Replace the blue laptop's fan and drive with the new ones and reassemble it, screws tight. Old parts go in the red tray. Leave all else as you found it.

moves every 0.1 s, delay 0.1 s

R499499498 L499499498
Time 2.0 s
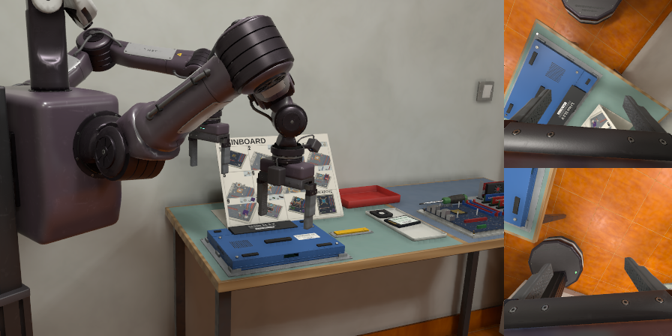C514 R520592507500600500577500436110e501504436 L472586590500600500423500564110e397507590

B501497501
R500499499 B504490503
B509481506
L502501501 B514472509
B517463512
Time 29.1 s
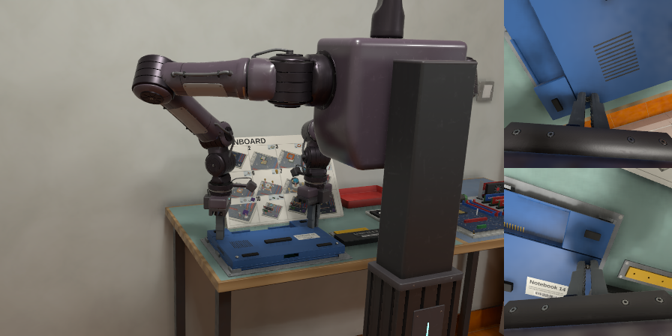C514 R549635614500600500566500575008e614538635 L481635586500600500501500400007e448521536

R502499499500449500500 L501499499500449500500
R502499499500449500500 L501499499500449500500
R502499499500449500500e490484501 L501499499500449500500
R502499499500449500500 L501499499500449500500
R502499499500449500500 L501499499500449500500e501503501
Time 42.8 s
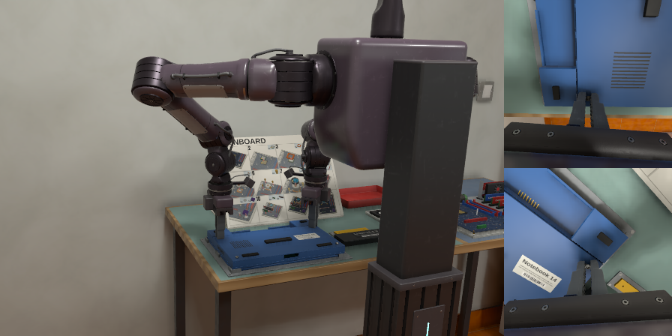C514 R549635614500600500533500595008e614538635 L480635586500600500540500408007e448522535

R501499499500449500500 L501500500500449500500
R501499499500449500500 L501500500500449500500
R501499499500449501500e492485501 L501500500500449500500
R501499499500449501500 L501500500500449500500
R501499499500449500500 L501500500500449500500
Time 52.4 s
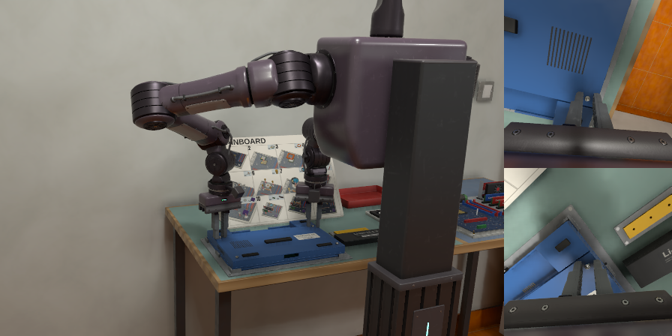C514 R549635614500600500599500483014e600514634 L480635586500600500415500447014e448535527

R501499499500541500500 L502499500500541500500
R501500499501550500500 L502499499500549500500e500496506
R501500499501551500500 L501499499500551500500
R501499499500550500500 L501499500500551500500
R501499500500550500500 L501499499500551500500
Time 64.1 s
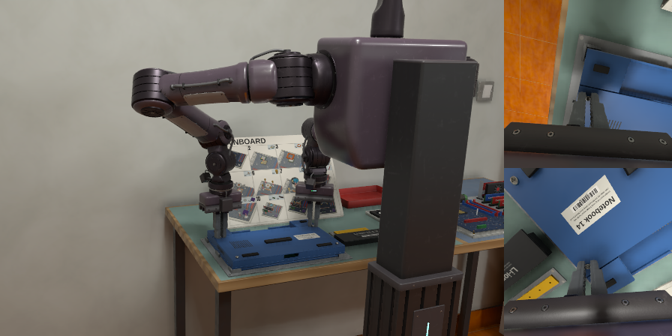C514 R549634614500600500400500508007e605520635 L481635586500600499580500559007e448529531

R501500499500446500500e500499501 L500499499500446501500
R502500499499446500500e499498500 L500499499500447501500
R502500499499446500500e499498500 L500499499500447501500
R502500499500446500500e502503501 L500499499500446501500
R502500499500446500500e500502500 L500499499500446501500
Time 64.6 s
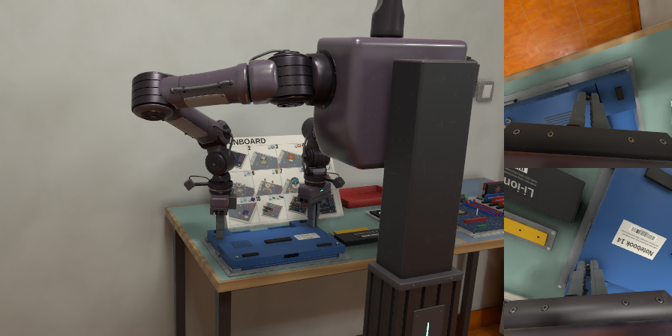C514 R549634614500600500443500418007e603517635 L481635586501600500491500600007e448530530

R502500499500445500500e499500500 L500499499500446500500
R502500499500445500500e499498500 L500499499500446500500
R502500499500446500500e500501500 L500499499499446501500
R501500500500446500500e500504500 L501499499499446501500
R502499500500449500500 L501499499500450500500
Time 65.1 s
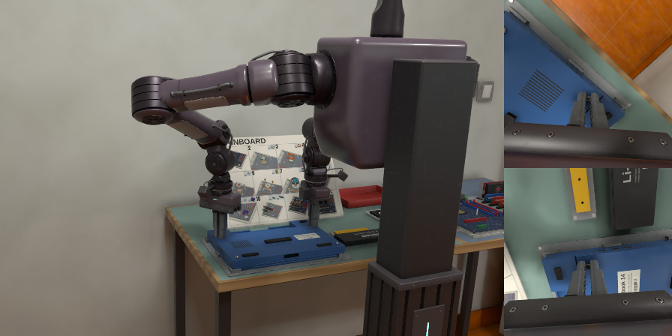C514 R549634614500600500543500410007e603517635 L480634586500600500409500542007e448533529

R501498500500469500500e497496499 L501498499500470500500
R501497499 L501497499500490500500
R501497500500499500500
hold
hold
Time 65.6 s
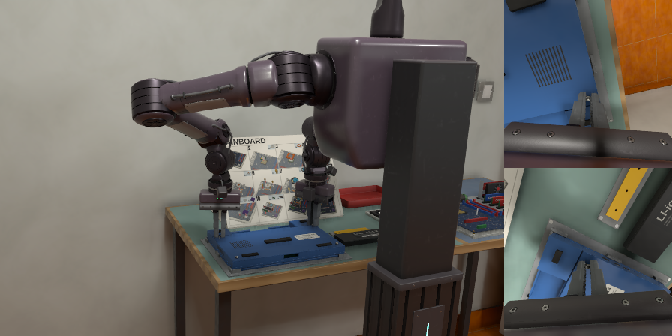C514 R549634614500600500581500441007e602516635 L480634586500600500400500495007e448533528

hold
R502492500 L503490500
R504485500500501500500 L507482501500502500500
R514486503500506500500 L522486505500510500500
R526492507500511500500 L539493511500519500500
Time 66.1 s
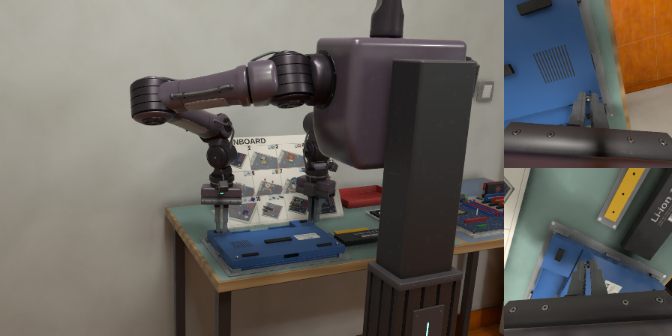C514 R550630615500600500579500439007e604514635 L483629587500600500400500499007e448532528

R534496511500514500500 L549497515500523501500e512509542
R537499512500516500500e542508505 L552498516500524501500e516504548
R538500511500516500500e545511503 L551499515500524500500e520498550
R538500511500516500500e545510499 L551499514500524500500e525492552
R537499511500516500500e545510496 L550499513500523500500e529494549
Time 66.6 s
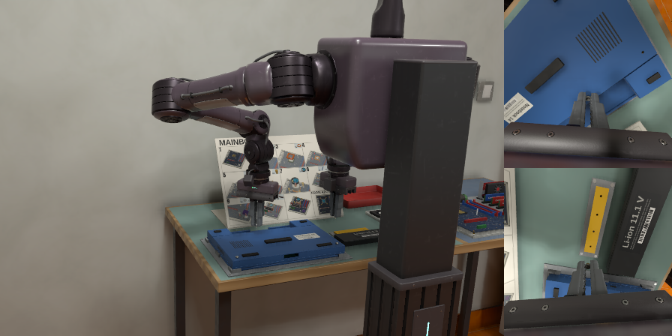C514 R569628622500600500559500419007e624515638 L509628597500600500409500542007e454534551

R536501510500516500500 L550500513500523500500e533495546
R530505508500513500500 L548500513500523500500e537493543
R522510507500509500500e521511494 L543499513500521500500e535495535
R511513503500505500500e512517496 L532499509500515499500e526499522
R503513500e502516498 L520499505500510499500
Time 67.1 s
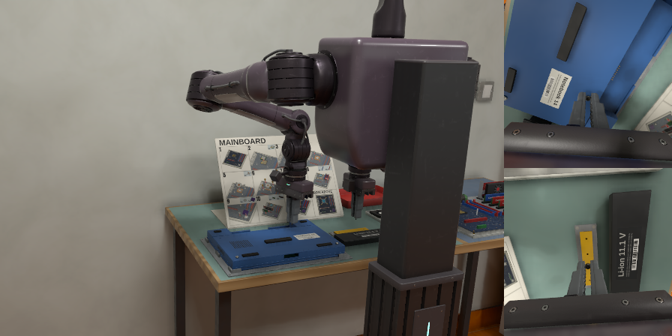C514 R585632628500600499538499407007e645519636 L534628605499600499435500576007e472531576

R499508499 L508500502
L501500499501501500500
hold
hold
hold
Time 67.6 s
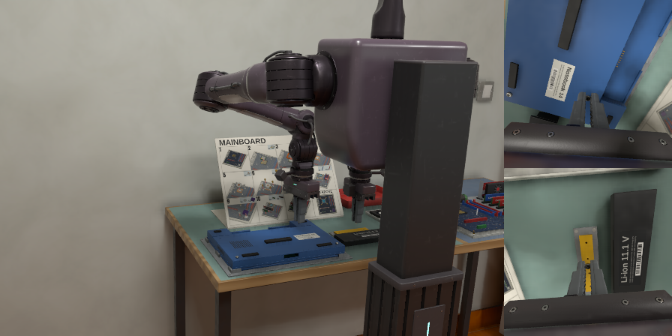C514 R585635628500600500537500407007e646523635 L538628606500600500440500580007e476531579

hold
R499499499
R498499499
hold
hold
L499500499
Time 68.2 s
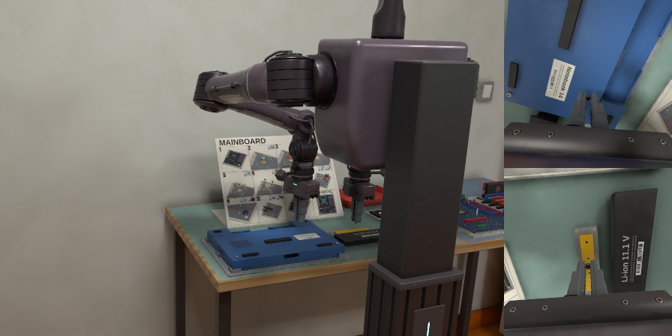C514 R585635628500600500537500407007e645523636 L538628607500600500440500580007e476531579

hold
R500501498
R500505498
R500508499
R500508499
R501506499
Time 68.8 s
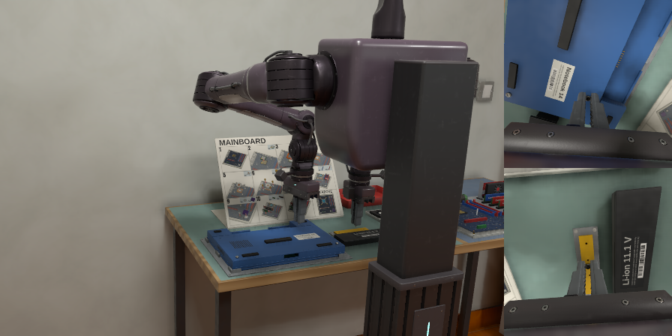C514 R585637628500600499537500407007e645524636 L538629607500600500440500580007e476532579

R500505499
R500504499
R500504499
R500503498
hold
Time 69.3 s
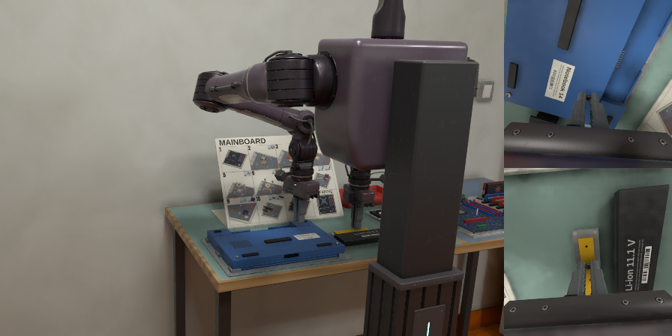C514 R585640628499600500537500407007e644526636 L538629607500600500440500580007e476532579

hold
hold
R500500499
R500501499500500500510
R500500499500499500507
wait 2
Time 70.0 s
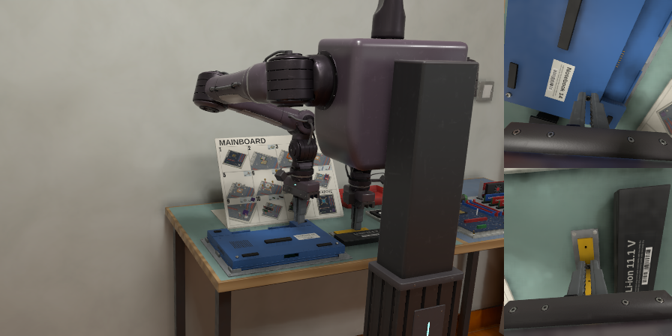C514 R585641628499600499538500408007e644526636 L538629607500600500440500580007e476532579

hold
hold
hold
hold
R499498499
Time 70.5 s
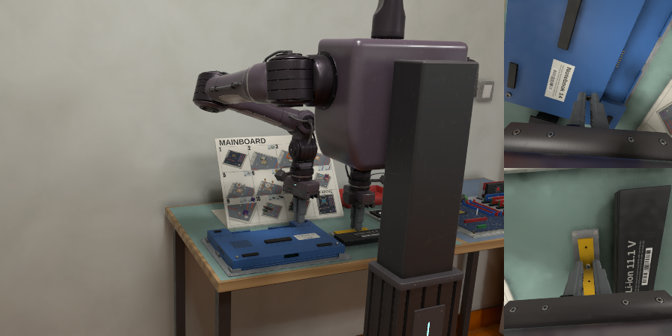C514 R585641628499600499538500408014e644526636 L538629607500600500440500580007e476532579

R500490499
R501481499
R505473498500504500500
R509470498500510499500
R510478498500522499500
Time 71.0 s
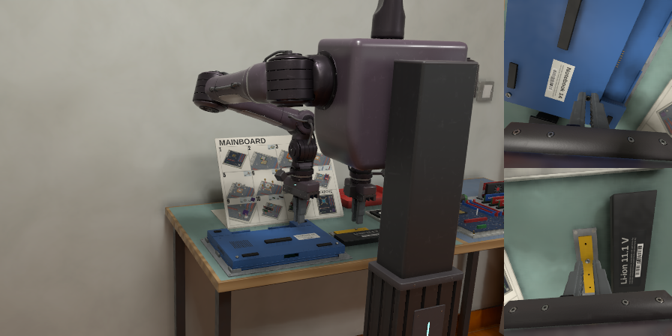C514 R586633628499600499536500407014e648523635 L538629607500600500440500580007e476532579

R510489498500533500500e511498494
R509495499500538500500
R510497499500539500500
R511498498500539500500
R512498498501539500500 L500499498
